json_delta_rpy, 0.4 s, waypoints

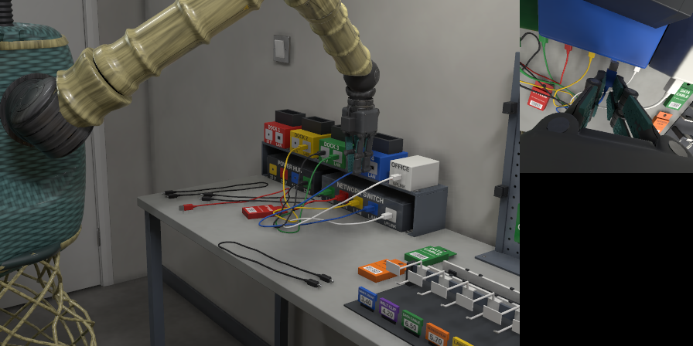R 811 -311 957, 0 0 -100, -2 -100 0, 14. Base. Camera -366 -1544 1413, 56 79 -27, 82 -58 0

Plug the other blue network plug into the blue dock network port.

{"arm": {"position": {"x": 9.5, "y": -0.5, "z": 0.0}, "grip": 0.00}}
